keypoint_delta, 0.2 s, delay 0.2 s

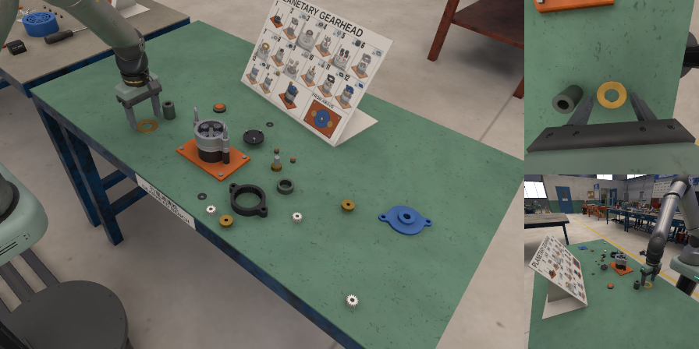R -308 661 873, 0 100 0, -65 0 -76, 69. Base. Camera 1509, 2 71 71, 100 -3 0

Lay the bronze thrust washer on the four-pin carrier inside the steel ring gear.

R500502500500499500500499500 B500500500
